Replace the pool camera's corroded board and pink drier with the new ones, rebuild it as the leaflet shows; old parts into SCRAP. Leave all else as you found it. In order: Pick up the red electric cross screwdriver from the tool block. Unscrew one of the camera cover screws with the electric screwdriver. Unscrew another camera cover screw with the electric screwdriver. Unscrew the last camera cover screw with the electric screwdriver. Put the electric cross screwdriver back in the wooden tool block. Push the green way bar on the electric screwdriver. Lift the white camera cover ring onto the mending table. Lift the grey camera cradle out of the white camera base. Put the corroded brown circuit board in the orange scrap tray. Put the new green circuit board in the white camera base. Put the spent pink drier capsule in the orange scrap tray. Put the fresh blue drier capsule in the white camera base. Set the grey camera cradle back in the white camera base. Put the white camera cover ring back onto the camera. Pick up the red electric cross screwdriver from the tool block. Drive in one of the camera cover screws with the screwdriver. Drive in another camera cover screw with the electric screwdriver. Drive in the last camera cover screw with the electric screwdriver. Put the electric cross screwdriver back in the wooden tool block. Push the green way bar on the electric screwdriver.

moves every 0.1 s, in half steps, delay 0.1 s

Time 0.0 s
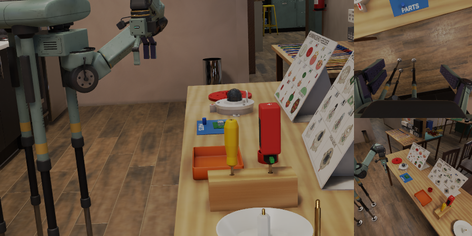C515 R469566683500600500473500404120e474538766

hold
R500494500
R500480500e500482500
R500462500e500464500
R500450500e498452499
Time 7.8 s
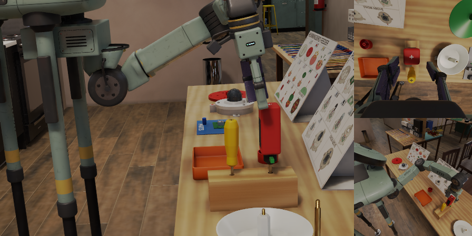C515 R542564515517599500499500400066e529528602

R513572499
R510566499
R507542500
hold
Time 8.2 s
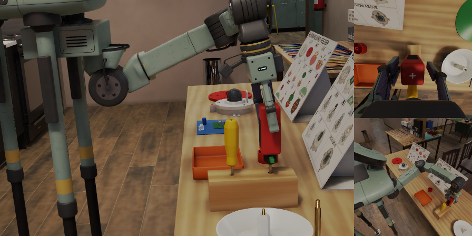C515 R547578515517599500499500400066e532534604

hold
R499498502498500499464
hold
R500500500500500500500
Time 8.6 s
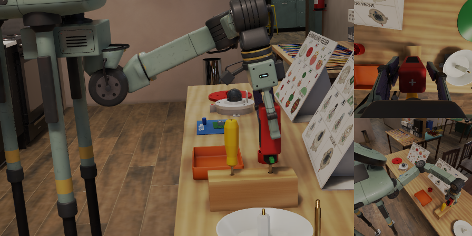C515 R547580515518598499499500400066e533535604

hold
hold
hold
hold
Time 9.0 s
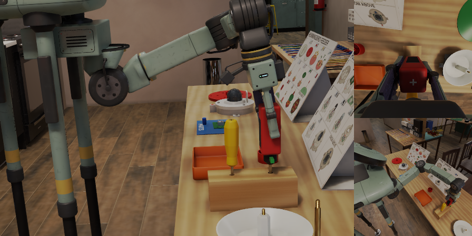C515 R547580515518598500499500400042e533535604

hold
hold
hold
hold
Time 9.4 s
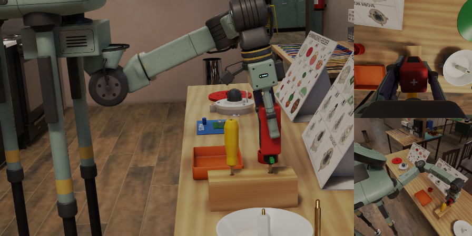C515 R547580515518598500499500400041e533535604

hold
R500466500
R500430500
R500406500
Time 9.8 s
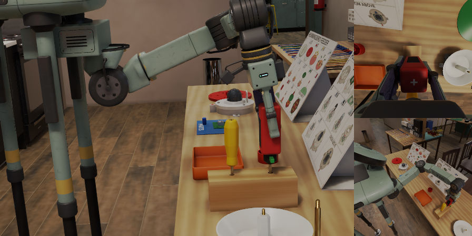C515 R547578515517598499499500400041e532534604

R500404507
R502428546500492500500
R503452589500484500500
R506476622500480500500
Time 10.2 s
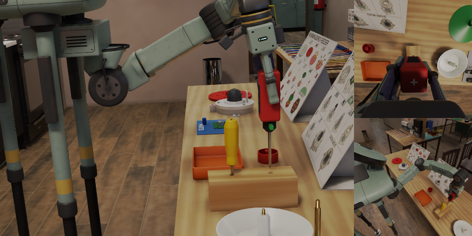C515 R547560518517598500501500400041e529527605

R507492629500480500500
R507500632500478500500
R505502632502480501500
R506502634502480501500
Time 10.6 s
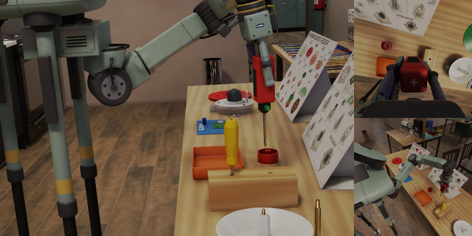C515 R548557544518598501515498401041e525526628

R506504634502480501500
R506504631502480501500
R506502634502480501500
R507502632502480501500e431508596
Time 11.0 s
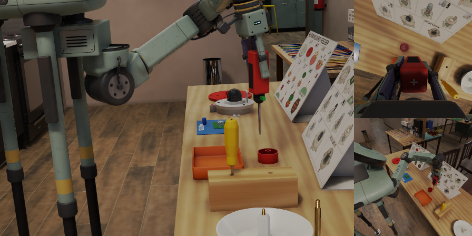C515 R550558571518598504529499404041e517530651

R507502632500480500500e418500590
R505502632500480500500e420510582
R504500630500482500500e417506573
R506502631502482501500e411498563
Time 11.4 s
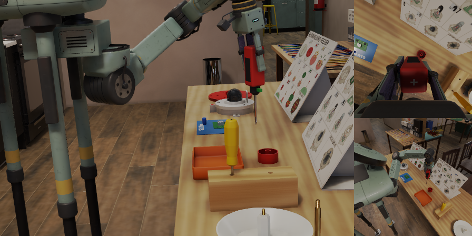C515 R551558599517598506542498409041e502532670

R506502634502480501500e416504556
R506502634500480500500e421508547
R507500632500480500500e417496538
R505500632500480500500e424498531
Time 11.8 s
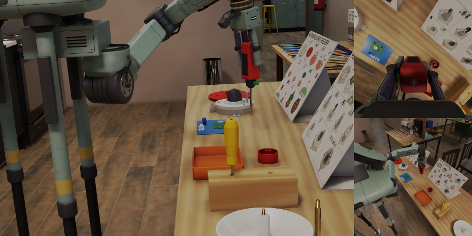C515 R552559626516598508553498415041e485533681

R506500631500480500500e442510525
R506502631502480501500e453518523
R507502629502482501500e462514516
R507500629501482498500e465512514
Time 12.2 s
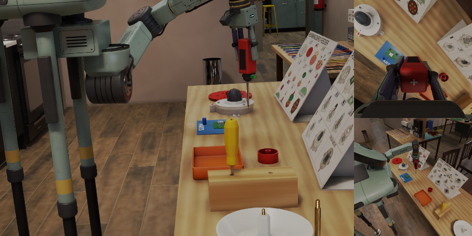C515 R553560653514599510565498424041e471535687

R507500629501480498500e462490504
R506500631501480498500e469482500
R507500629503480499500e484490499
R507502632501480498500
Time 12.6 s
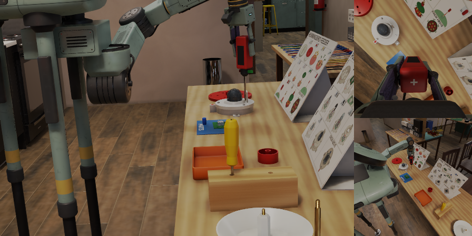C515 R554560680513599511575498433041e464535689

R509508626501478498500
R507518613500480500500
R506526589503484499500
R504524550503492499500
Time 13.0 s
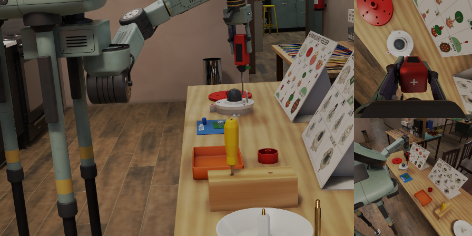C515 R555562706511599512584498445041e465536689

R503516518
R503506499
hold
hold
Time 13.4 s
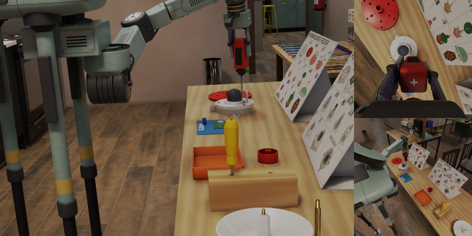C515 R555567713510598514585498448041e465538690

hold
R506508494
R511520490
R508524491
R502518497
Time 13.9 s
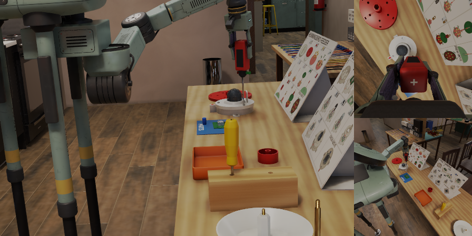C515 R556569712511598514585498448041e466539690

R498512499
R500510500
R500506500
hold
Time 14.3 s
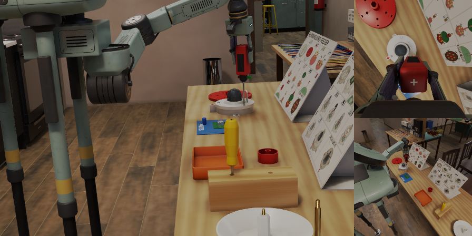C515 R556572712510598514585499448041e465541691

hold
R501510498
R501518498
hold
hold
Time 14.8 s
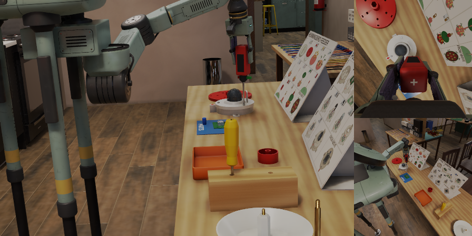C515 R556572711510598515585499448041e465541691

hold
hold
hold
hold
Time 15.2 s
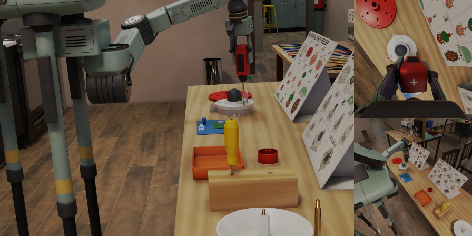C515 R556572711510598515585499448041e465541691

hold
hold
hold
hold
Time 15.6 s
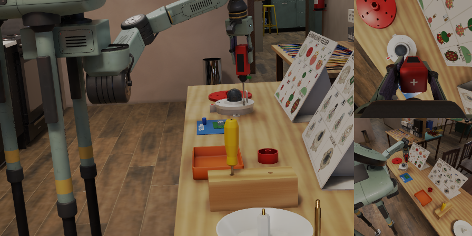C515 R556572711510598515585499448041e465541691

hold
hold
R503520502
hold
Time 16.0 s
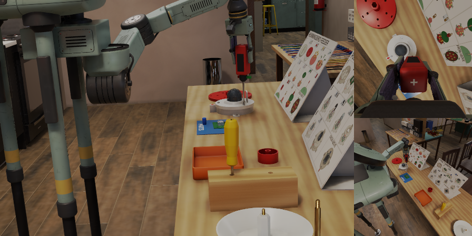C515 R556572711511598515585499448041e465541691

hold
R502520501
hold
hold
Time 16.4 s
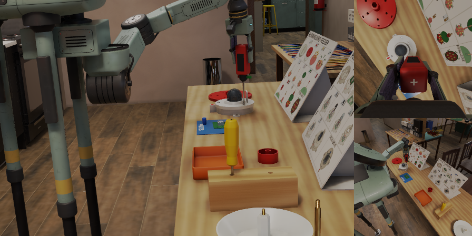C515 R556572711510598515585499448041e466541691

R503520502
hold
hold
R502520501
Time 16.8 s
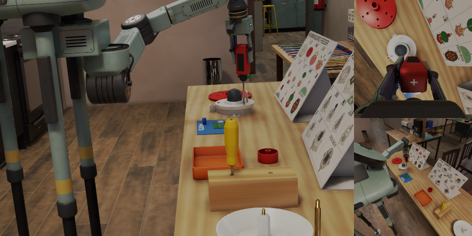C515 R556572711510598515585499448041e466541691

hold
hold
hold
hold
